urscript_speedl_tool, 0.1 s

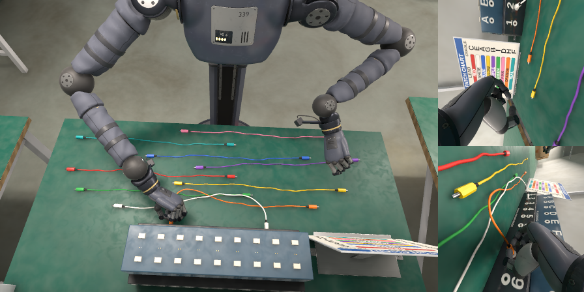R -140 924 226, -3 75 -66, 100 0 -5, 1, tips 21 36 107, 18 59 108, 6 46 62, -10 44 56, -22 42 51. L 432 850 400, 66 72 -20, 29 0 96, 9, tips 18 -30 106, 18 -65 108, 6 -43 74, -10 -40 66, -22 -39 60. Base. Camera 1760, 2 87 49, 100 -2 0

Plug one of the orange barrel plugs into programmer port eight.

speedl(in_tool([-0.010, 0.000, 0.002, 0.00, 0.00, 0.00]), a=5) # right
rq_move(255) # right
set_thumb([0.000, 0.000, 0.000]) # right
set_index([0.000, 0.000, 0.000]) # right
set_middle([0.000, 0.000, 0.000]) # right
set_ring([0.000, 0.000, 0.000]) # right
set_little([0.000, 0.000, 0.000]) # right
speedl(in_tool([0.000, 0.000, 0.000, 0.00, 0.00, 0.00]), a=5) # left
rq_move(229) # left
set_thumb([0.000, 0.000, 0.000]) # left
set_index([0.000, 0.000, 0.000]) # left
set_middle([0.000, 0.000, 0.000]) # left
set_ring([0.000, 0.000, 0.000]) # left
set_little([0.000, 0.000, 0.000]) # left
set_base([0.000, 0.000, 0.00])
